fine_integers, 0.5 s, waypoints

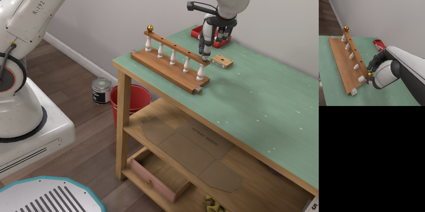R 714 -134 957, -1 1 -100, 77 64 0, 26, tips 22 39 177, 34 84 177, 9 90 178, -14 61 79, -31 60 72. Camera -98 -655 1462, 58 51 -64, 72 -69 11
71379,-13388,95685,-13219,-28400,-24,2648,2188,3918,17713,3369,8438,17747,861,8956,17839,-1413,6069,7925,-3149,5960,7208

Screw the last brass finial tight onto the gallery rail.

72555,-10941,95521,-13213,-28436,-40,3746,2177,3712,17603,3369,9419,17797,864,9508,17839,-1398,5728,8929,-3020,5552,8324
